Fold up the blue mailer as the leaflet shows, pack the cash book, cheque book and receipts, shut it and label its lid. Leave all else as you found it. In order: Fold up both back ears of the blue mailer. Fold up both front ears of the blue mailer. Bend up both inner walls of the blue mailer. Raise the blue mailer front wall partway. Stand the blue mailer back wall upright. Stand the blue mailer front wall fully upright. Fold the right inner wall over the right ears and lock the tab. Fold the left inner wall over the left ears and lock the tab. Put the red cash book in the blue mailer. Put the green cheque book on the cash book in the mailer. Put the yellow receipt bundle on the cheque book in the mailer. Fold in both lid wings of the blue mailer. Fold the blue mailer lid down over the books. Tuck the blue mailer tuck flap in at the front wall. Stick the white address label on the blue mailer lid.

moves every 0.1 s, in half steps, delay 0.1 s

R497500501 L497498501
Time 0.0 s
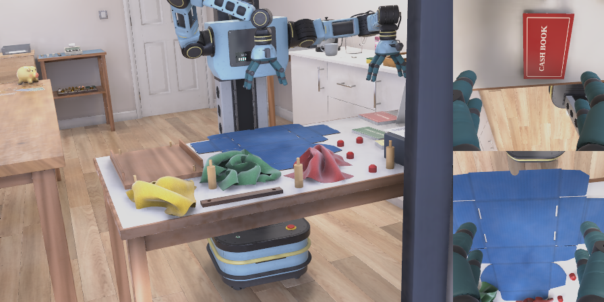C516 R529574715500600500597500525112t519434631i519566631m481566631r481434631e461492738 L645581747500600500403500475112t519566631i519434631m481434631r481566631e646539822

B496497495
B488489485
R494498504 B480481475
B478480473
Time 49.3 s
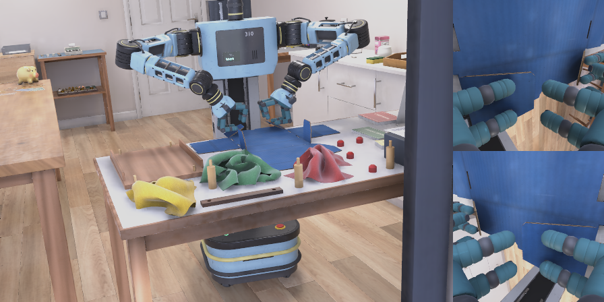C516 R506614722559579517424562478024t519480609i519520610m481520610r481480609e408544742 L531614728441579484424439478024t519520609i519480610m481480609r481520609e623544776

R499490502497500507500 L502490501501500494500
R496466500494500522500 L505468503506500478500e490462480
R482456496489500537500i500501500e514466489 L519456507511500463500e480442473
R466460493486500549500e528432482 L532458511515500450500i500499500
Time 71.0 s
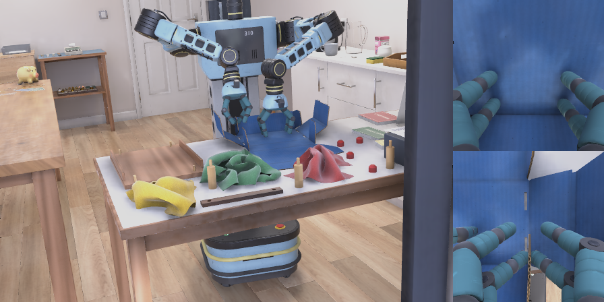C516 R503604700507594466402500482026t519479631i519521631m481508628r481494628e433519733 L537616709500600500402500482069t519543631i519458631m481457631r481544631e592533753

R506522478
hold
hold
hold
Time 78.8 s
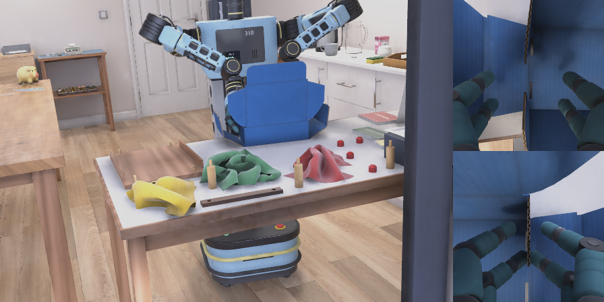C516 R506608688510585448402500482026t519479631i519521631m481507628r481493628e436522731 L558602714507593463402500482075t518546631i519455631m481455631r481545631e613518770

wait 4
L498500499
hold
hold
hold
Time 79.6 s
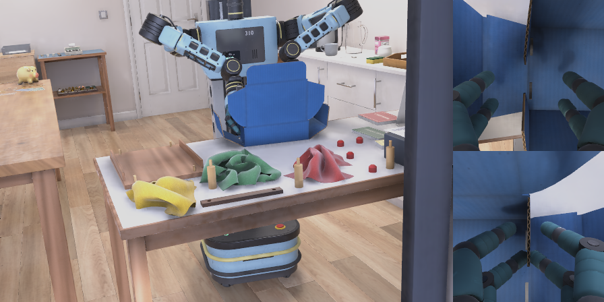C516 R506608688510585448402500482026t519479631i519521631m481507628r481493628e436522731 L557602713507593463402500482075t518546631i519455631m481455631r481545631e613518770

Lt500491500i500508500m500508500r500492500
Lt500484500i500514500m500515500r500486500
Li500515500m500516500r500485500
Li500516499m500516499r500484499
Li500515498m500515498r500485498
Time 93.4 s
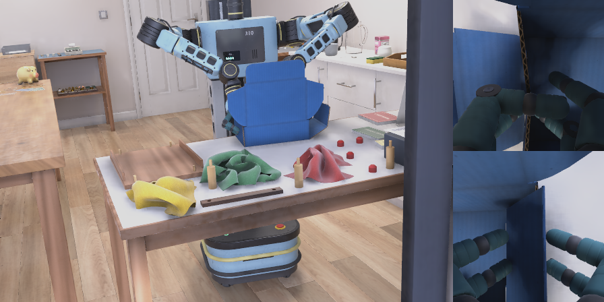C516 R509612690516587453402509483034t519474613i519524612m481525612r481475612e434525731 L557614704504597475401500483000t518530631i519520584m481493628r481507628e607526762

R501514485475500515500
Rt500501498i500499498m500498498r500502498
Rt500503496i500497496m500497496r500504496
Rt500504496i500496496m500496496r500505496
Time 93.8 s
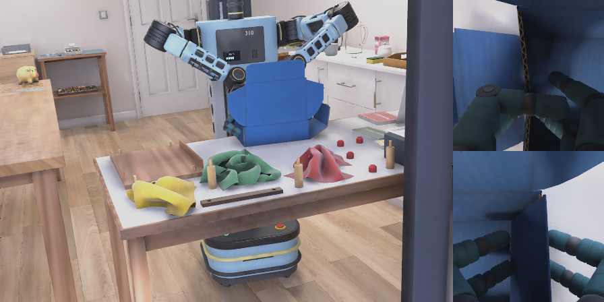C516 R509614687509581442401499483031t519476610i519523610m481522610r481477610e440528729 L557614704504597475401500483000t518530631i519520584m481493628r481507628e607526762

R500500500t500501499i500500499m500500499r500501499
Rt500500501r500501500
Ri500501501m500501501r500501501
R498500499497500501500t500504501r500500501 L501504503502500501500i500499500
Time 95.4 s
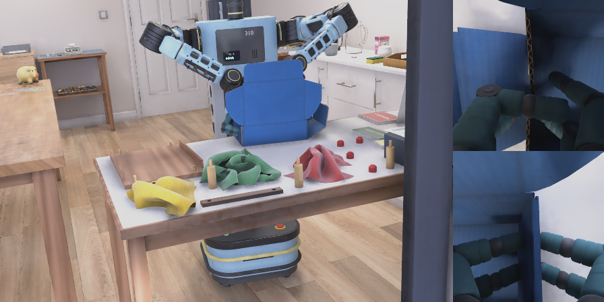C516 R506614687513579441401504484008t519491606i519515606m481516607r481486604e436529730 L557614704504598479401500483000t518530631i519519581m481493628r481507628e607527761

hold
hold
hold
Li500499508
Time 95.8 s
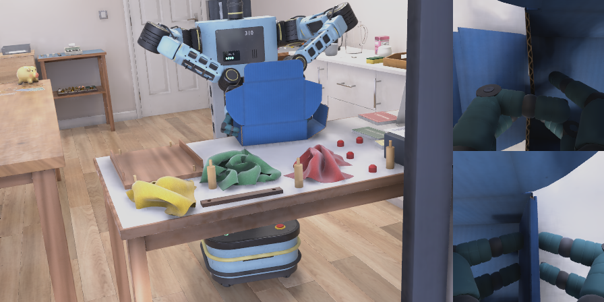C516 R506614687515580442402507484008t519490606i519514606m481516607r481486605e434529730 L557614703504598479401500483000t518530631i519519581m481493628r481507628e607527761

Li500498510
Li500496511
Li500494513
hold
Li500494513
Li500495511
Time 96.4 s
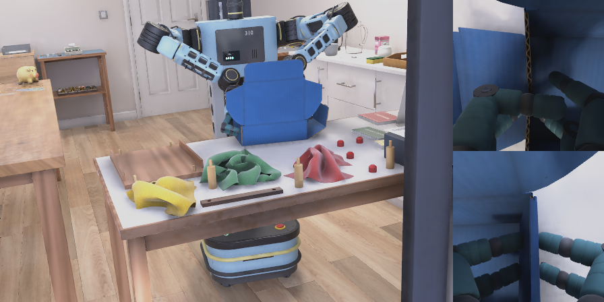C516 R507614687516580442402507484008t519490606i519514606m481516607r481486605e434529730 L557614704504598478401500483000t518530631i519518584m481493629r481508629e607527761

hold
hold
hold
R500502500495498506500t500507495i500489491m500486489r500506497
R500508500493498514500t500504498i500493495m500490493r500501500
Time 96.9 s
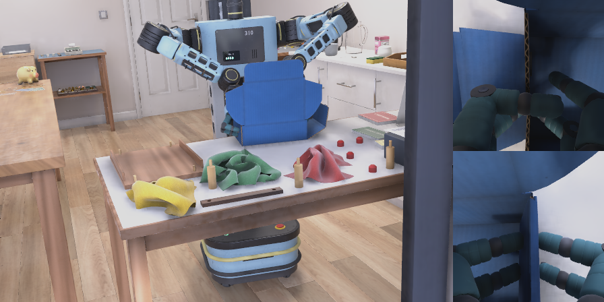C516 R507614687516580442402507484008t519490606i519514606m481516607r481486605e434529730 L557614704504597478401500483000t518530631i519516585m481493629r481508629e607526761

R502512501t500502499i500496497m500493495r500498502
R502512501494500508500t500501500i500497497m500495496r500497502
R502508501497500507500t500500501i500498498m500497497r500496503
R502506501496500509500t500499501i500499498m500498498
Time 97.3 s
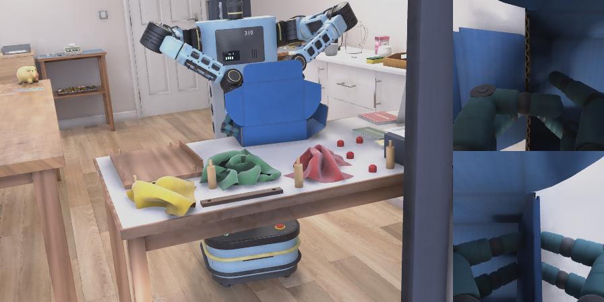C516 R506615687511579440401501483009t519490606i519516607m481516607r481484607e437529729 L557613704504597478401500483000t518530631i519516585m481493629r481508629e607527761

R502500501496500513500m500499498r500497501
R502496501495500515500t500499501i500499499
R502494501494500517500i500499499m500499499e532488498
R500492500494500517500t500499501
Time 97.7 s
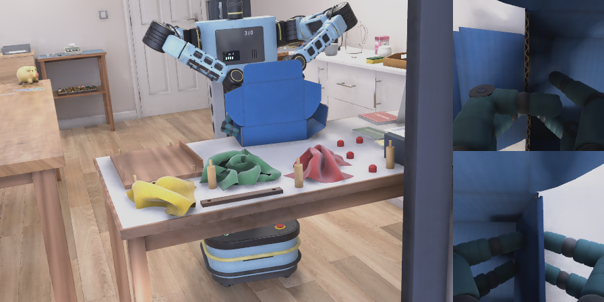C516 R506615687506579440402495483012t519489607i519517607m481517606r481480609e440529729 L557613704504597478401500483000t518530631i519516586m481493629r481508629e607527761

R500494500496500513500m500500499
Rt500499500
Rt500500499i500499499m500501500r500502498
Rm500501501
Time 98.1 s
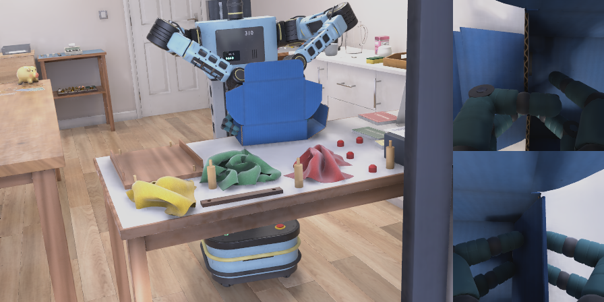C516 R506614687501578438402487483014t519488608i519518607m481517606r481479609e443527729 L557613704504598478401500483000t518530631i519515586m481493629r481508629e607527761

hold
Rr500501499
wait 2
R498502499t500501500i500497499m500498500r500503499
hold
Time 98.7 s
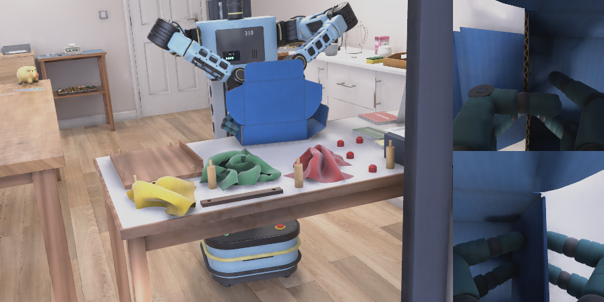C516 R506614687500578438402487483014t519488607i519519607m481518607r481479608e444527729 L557613704504598478401500483000t518530631i519515586m481493629r481508629e607527761

hold
Rt500501500
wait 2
Rt500504497i500492495m500494496r500509495
R498500499501500498500t500509493i500484489m500486490r500516489
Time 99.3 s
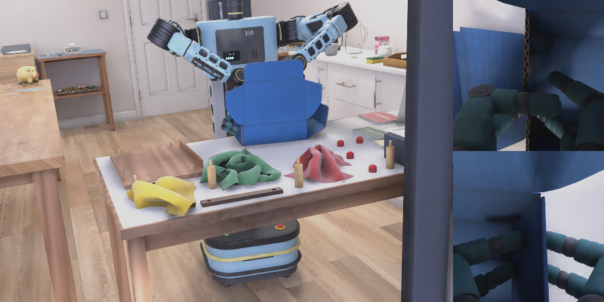C516 R506614687500578438402486483013t519489607i519518607m481516607r481479608e444527729 L557613704504598478401500483000t518530631i519515586m481493629r481508629e607527761

R500498500501500489500t500512489i500480483m500482485r500521483
R502498501504500478500i500481485m500484487r500518486
R504498502505500467500t500511491i500483486r500514489
R504498502506498463500r500513490
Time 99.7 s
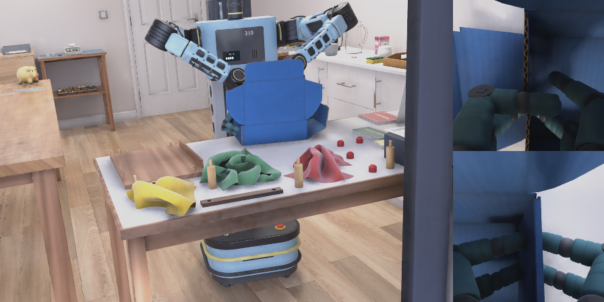C516 R506614686505579439401494484006t519491606i519514606m481513605r481487605e441528729 L557613704504598478401500483000t518530631i519515586m481493629r481508629e607527761

R502496501503498470500r500511491
R502496501i500485487m500484486
hold
R502498501
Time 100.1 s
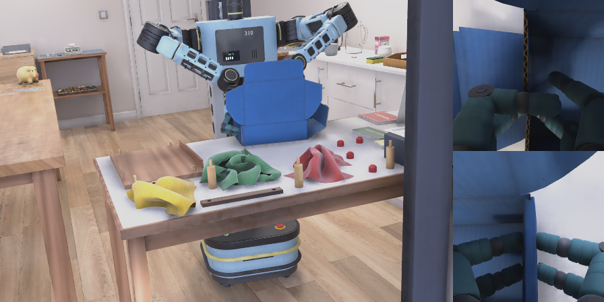C516 R506614687516580442402507483005t518491607i519512605m481513606r481489605e434529730 L557613704504598478401500483000t518530631i519515586m481493629r481508629e607527761

Rt500512488i500487488r500510492
hold
R502502501496502498500t500509491i500490492m500487490r500506495
R502508501497502501500t500507494i500494496m500491494r500502499
R503514499496502503500t500505496i500497498m500494497r500498501
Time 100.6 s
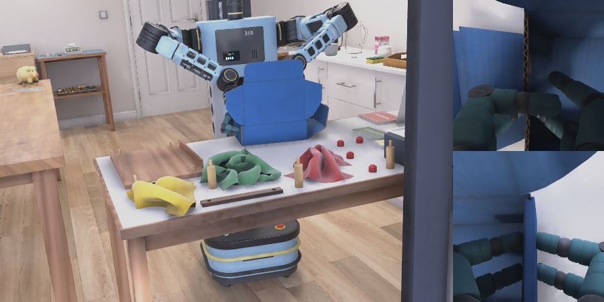C516 R506614687517579442402508482005t518491607i519512606m481513605r481488605e433529730 L557613704504598478401500483000t518530631i519515586m481493629r481508629e607527761

R503516499496502503500t500504497i500499499m500496498r500497502
R503518499496502505500t500503497i500499499m500497498r500496502
R503524499496502509500i500500499m500498499r500496502
R501528498494502513500t500502499m500499499r500500498
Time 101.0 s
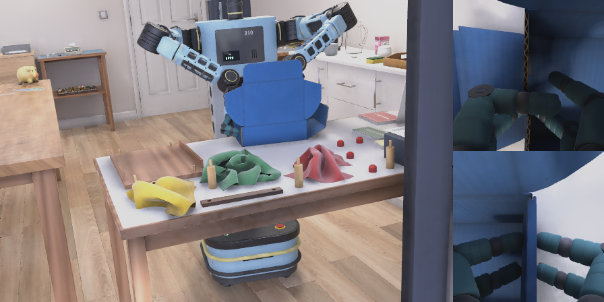C516 R506615687515580441402506482007t518490607i519514606m481514606r481484607e434530730 L557613704504598478401500483000t518530631i519515587m481493629r481508629e606527761

R501530498493502514500t500501500m500499500r500500498
R501528498492504516500i500500501m500500501r500500499e542508491
R501526498490504517500
R501524498489502519500t500499500
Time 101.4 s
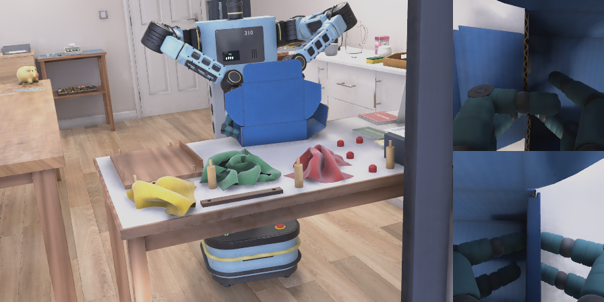C516 R506616687509581442402498482008t518491606i519515606m481514606r481484606e438530729 L557613704504598478401500483000t518530631i519515587m481493629r481508629e606527761

R502522496488502521500t500502501i500497500m500498500r500501501
R502520496488502521500t500502500r500501500
R502520496487502518500t500502500i500497499
R502520496489502515500m500498500r500501500
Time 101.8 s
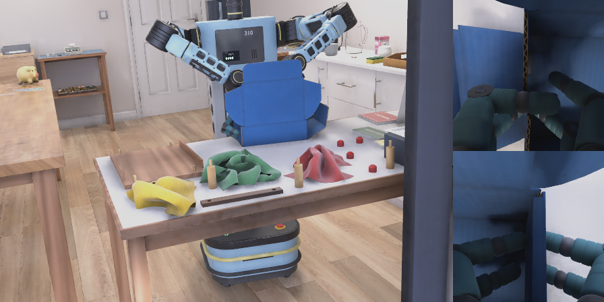C516 R505617687502581441402489482007t518492607i519515608m481514607r481484606e442529729 L557613704504598478401500483000t518530631i519515588m481493629r481508629e606527761

hold
hold
Ri500495498m500498499
R501512498
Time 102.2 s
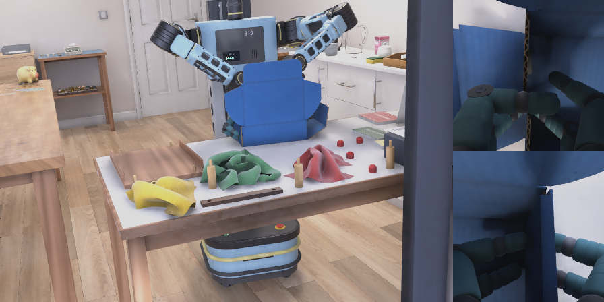C516 R505618687496579439403483484008t518493607i519517608m481514607r481485606e446529728 L557613704504598478401500483000t518530631i519515588m481493629r481508629e607527761

hold
hold
hold
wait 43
Li500506500m500490500r500508499
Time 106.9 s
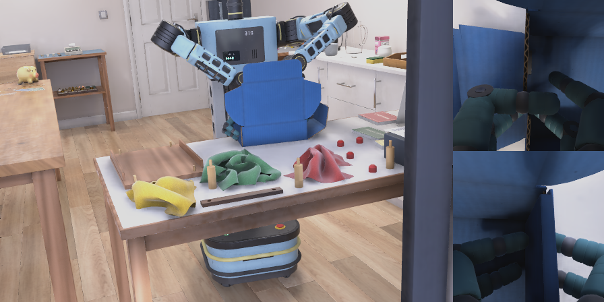C516 R505618687496579439403483485008t518493607i519517608m481514607r481485606e447530728 L557613704504598478401500483000t518530631i519515588m481493629r481508629e607527761

Lm500492499r500507498
Lm500493498r500507498
Li500502503m500490501r500509500
Li500501504m500494502r500505501
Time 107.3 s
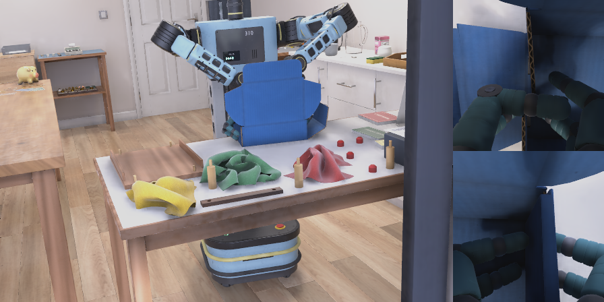C516 R505618687496579439403483485008t518493607i519517608m481514607r481485606e447530728 L557614704504598479401500483000t518530631i519521583m481486627r481514627e606527761

Lm500496502r500502502
Lm500496503
Lm500495503
Lm500495503
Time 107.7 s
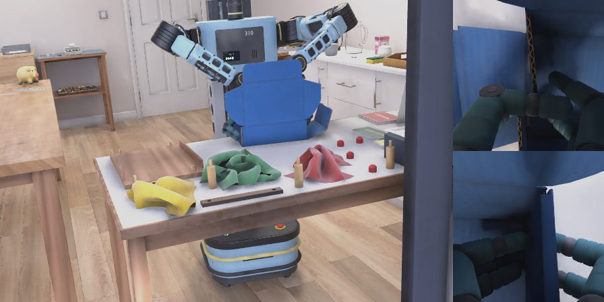C516 R505618687496579439403482485008t518493607i519517608m481514607r481485606e447530728 L557614704504598479401500483000t518530631i519522583m481482629r481518629e606527761

Lm500494503
Lm500494502
Lm500494501
hold
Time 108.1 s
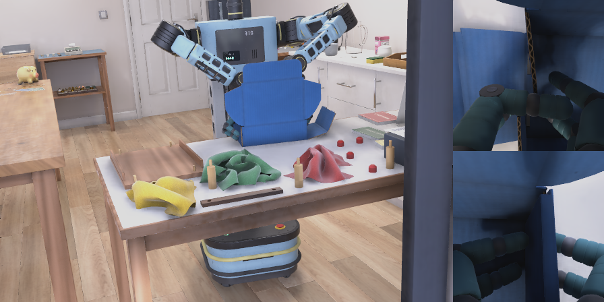C516 R505618687495579439403482485008t518493607i519517608m481514607r481485606e447530728 L557614704504598479401500483000t518530631i519522584m481481631r481518629e606527761

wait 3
R495512502495498496500 L504492500m500502499
R492514503497500492500t500503498i500490495m500494496r500504497 L509474500m500503498
R491514505t500506495i500485490m500489492r500510493 L509448500
R491512505496498494500t500507494i500483488m500487490r500511492 L505424503i500500502e510462520
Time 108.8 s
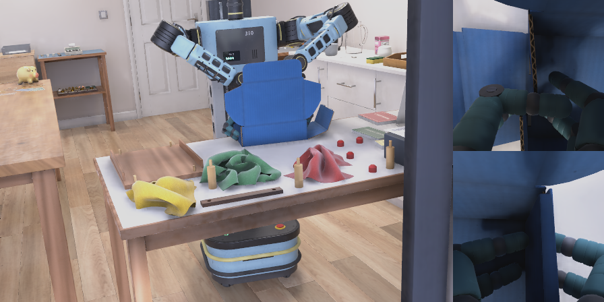C516 R505618687496579439402483485007t518494606i519517608m481514607r481486606e446530728 L558613704504598479401500483000t518530631i519522586m481481630r481517629e607527762

R494512504t500506496i500485490m500489492r500508496 L497396501i500502501m500499500
Ri500486489r500505497 L499382502502502501500m500499501r500500501
L529394518509504513500m500499502r500501502
L568420539519504525500
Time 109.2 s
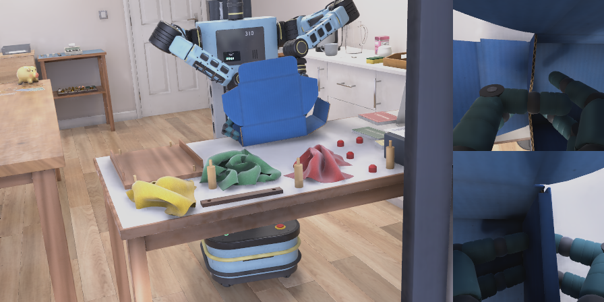C516 R505618687498579439402486485004t519494606i519515607m481511606r481491603e445530728 L559598704503598479401500483000t518530631i519523587m481482629r481518629e609520766

L605450559527504535500
L619474566528504538500
L590488552521504530500
L550496530
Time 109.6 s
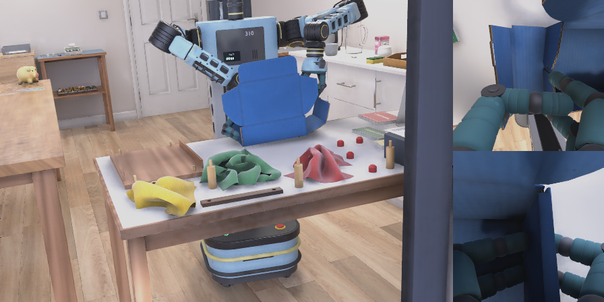C516 R505618687498579439402486485004t519494606i519515607m481511606r481491603e444530728 L572588711487599491402486485000t518530631i519524587m481481631r481519631e622522779

hold
hold
hold
hold
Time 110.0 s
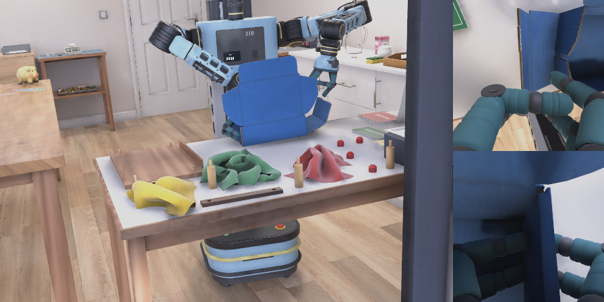C516 R505618687498579439402486485004t519494606i519515607m481511606r481491603e444530728 L578587715479598496403479485000t518530631i519524587m481482631r481519631e626525784

L528518511500498509500t500509490i500478520m500480492r500519492e516512523
L555538520498496519500i500447529m500479491r500520491e530530548
L570556525495494524500t500506490i500446525m500483491r500517491
L564564524494496526500t500498493m500496492r500505492
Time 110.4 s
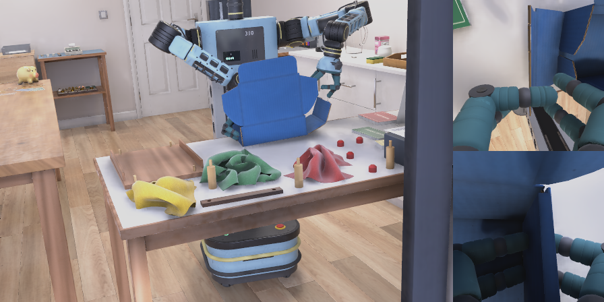C516 R505618687498579439402486485004t519494606i519515607m481511606r481491603e444530728 L582589716475597496404475484013t518536624i519507604m481469626r481531626e628527787

L541570517495496524500t500498498m500500497r500500497
L512566508495498524500t500497497i500492501m500503495r500497495
L464546496494498531500
L424522488494500537500r500498496
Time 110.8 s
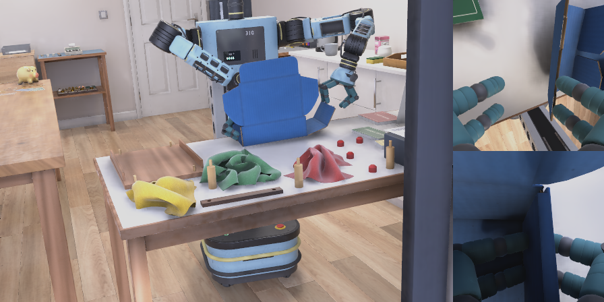C516 R505618687498579439402486485004t519494606i519514607m481511606r481491603e445530728 L590600719461592493410461483051t518535618i519468616m481465619r481535619e633534795

L404510483491500542500i500499500r500499499
L402508482489500546500
L408510483491498547500e491528478
L410510484492498545500e490528475
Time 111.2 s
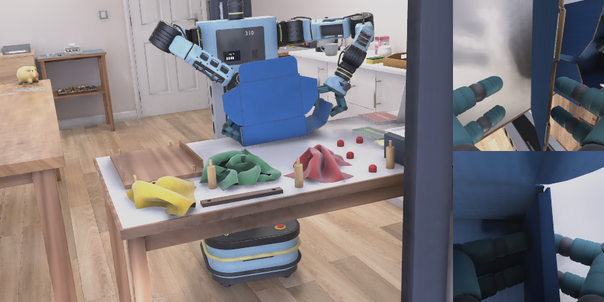C516 R505618687498579439402486485004t519494606i519514607m481511606r481491603e444530728 L576604717442581490420441485051t518533617i519467617m481467617r481533616e632538792

L415508484493498534500
L418506485495500524500
L428500488498500510500
L438496490501500498500
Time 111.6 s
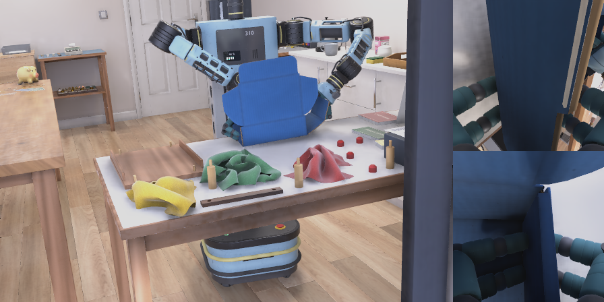C516 R505618687498579439402486485004t519494606i519515607m481511606r481491603e444530728 L564605714428568487433426487051t518533617i519466617m481467617r481533616e630542788

L444492491502500486500
L447494490504500478500
L461496493503500479500
Ri500486490m500488491 L476498495m500501499
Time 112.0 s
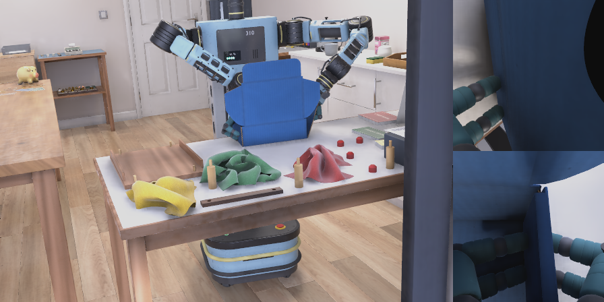C516 R505618687496579439402484486004t519494606i519514607m481512606r481492603e445530728 L554604713430571487431429487052t518533617i519466617m481466617r481533616e627540782

hold
L494500499
hold
hold
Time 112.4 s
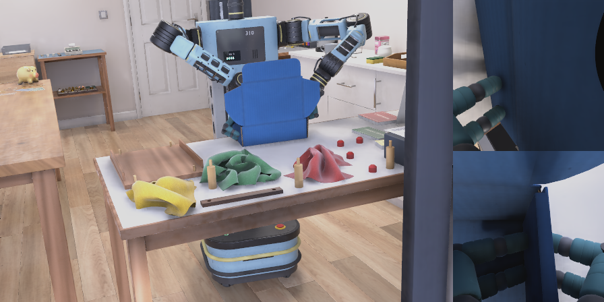C516 R505618687496579439402484486004t519494606i519514607m481512606r481492603e445530728 L552604712434575488427433486051t518533617i519466617m481467617r481533616e626538780

L502498501500500491500i500501499
L505494503502500481500
L511490505507502468500e484452483
L515486505509502458500
L525480508512500448500
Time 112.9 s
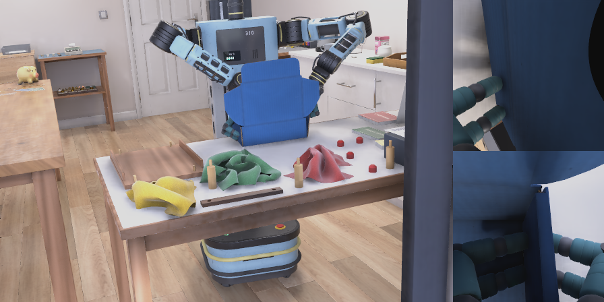C516 R505618687497579439402485485004t519494606i519514607m481512606r481492603e445530728 L553604713441580489422440485050t518533617i519467616m481467616r481533616e625534779

L536472508511500441500
L555466511510500438500i500499500m500499500
L567462512511500441500e476450491
L574452513509500449500e488462503
